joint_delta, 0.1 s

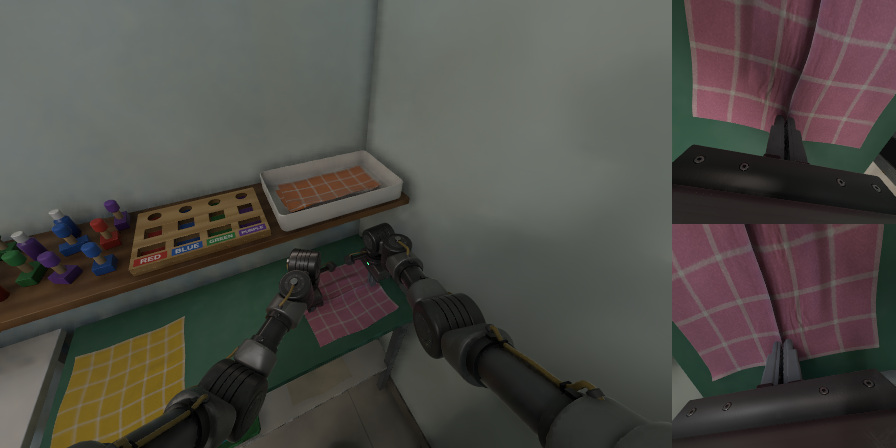R joints 47 -8 -9 36 -16 -84 93, 658 -120 734, 0 0 -100, 90 43 0, 2. L joints 29 -10 -22 69 14 -99 -55, 563 80 734, 0 0 -100, -90 -43 0, 3. Torso joints 750. Base. Head 0 41. Camera 134 0 1454, 75 0 -66, 0 -100 0

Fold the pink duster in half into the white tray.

R460505510593483451513502 L487506482540505479510501 B500500500
